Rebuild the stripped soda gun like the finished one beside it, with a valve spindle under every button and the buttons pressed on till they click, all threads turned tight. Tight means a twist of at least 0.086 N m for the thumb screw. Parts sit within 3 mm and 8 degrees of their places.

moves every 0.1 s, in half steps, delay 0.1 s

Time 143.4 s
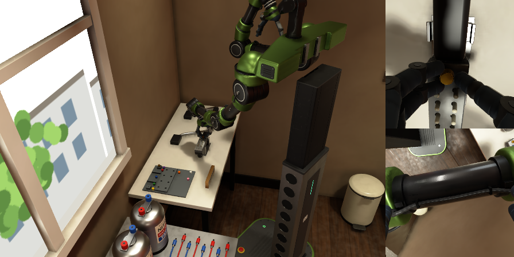C535 R594661677500600500429500571126t500425646i512574647m488574647e561686706 L502828691494600502595506469012t500514645i512485646m488487647e528751621

Lt500502500
hold
L501496498t500503500i500499500m500497500
L499484496500498500500
L497470495500496500500
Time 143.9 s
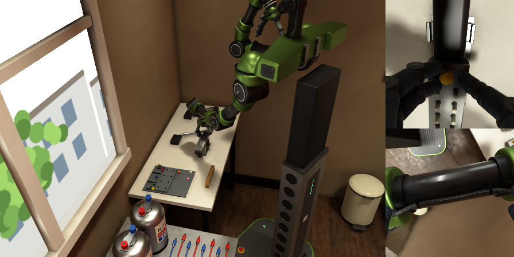C535 R595660677500600500429500571126t500425646i512574647m488574647e561686706 L502828691494600502595506469017t500518645i512483647m488484647e528751621

L489464488500486500500i500499500
L477466483500476500500
L462474473500466500500
L447484464500458500500
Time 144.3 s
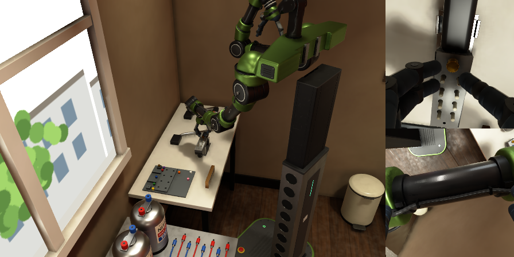C535 R595661677500600500429500571126t500425646i512574647m488574647e561686707 L500823689494600501597506477019t500519645i512482647m488482647e528753618

L440494458500454500500
L435496457500452500500
L435498457500452500500
L435498457500450500500
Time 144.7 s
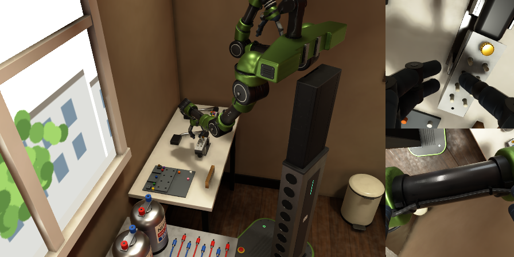C535 R594660677500600500429500571126t500425646i512574647m488574647e561686707 L490822683494600500600506503019t500519645i512482647m488482647e526755613

L435498457500450500500
L435498457500452500500
L435500457500452502500
L435502457500452502500
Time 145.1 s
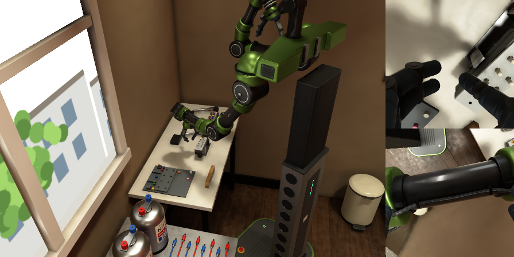C535 R594660677500600500429500571126t500425646i512574647m488574647e561686707 L479822676495600498595506531019t500519645i512482647m488482647e523757607

L435504457500450502500
L435506457500450500500
L435508457500452500500
L437510456500452500500
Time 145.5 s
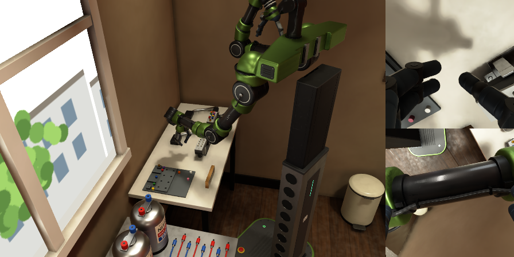C535 R594660677500600500429500571126t500425646i512574647m488574647e561686707 L468823669495600496582506556019t500519645i512482647m488482647e520758602

L437512456500452502500
L438516458500450502500
L438518458500450502500
L438520458500452500500
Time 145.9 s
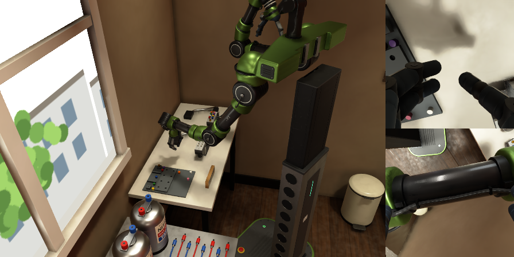C535 R594660677500600500429500571126t500425646i512574647m488574647e561686707 L457825662496600495564506577019t500519645i512482647m488482647e517758599

L438520458500452500500
L440524460500452502500
L440524460500452502500
L440526460500452502500
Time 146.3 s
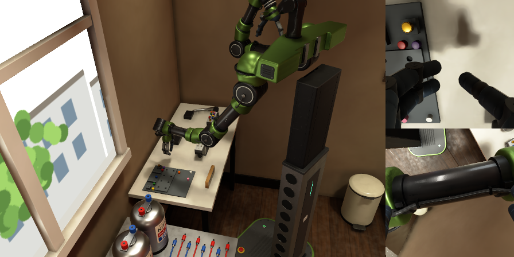C535 R594660677500600500429500571126t500425646i512574647m488574647e561686707 L447829655498600494540506592019t500519645i512482647m488482647e513757596

L440526460500452502500
L442526459500452500500
L445526462500454500500
L450528467500456502500
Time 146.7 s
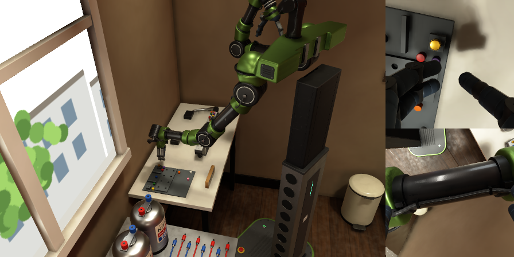C535 R594660677500600500429500571126t500425646i512574647m488574647e561686707 L437834649500600494513506599019t500519645i512482647m488482647e509755594

L465530476500466502500
L480528485500474502500
L494520491
hold
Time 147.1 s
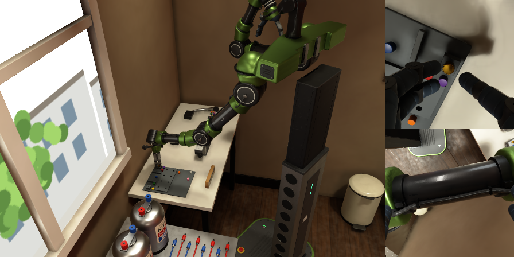C535 R594660677500600500429500571126t500425646i512574647m488574647e561686707 L431839645501600494494506600019t500519645i512482647m488482647e505753594

L502502500
hold
hold
hold
L504506501
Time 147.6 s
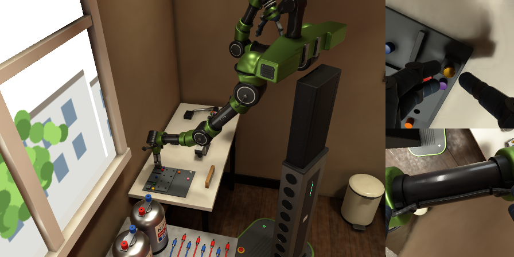C535 R594660677500600500429500571126t500425646i512574647m488574647e561685706 L430840645500600494492506600019t500519645i512482647m488482647e504752594

L504514501
L504520501
L504520501
L504514499
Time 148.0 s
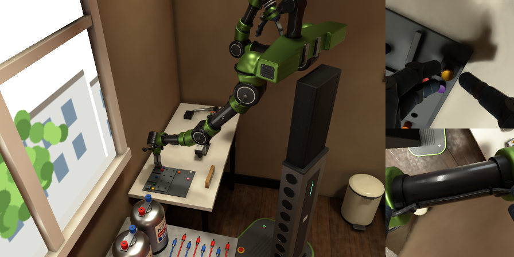C535 R594660677500600500429500571126t500425646i512574647m488574647e561686706 L431843645500600494492506600019t500519645i512482647m488482647e503751595

hold
hold
L504498499t500497500i500504500m500504500
L504498499t500496500i500505500m500505500
Li500505500m500505500
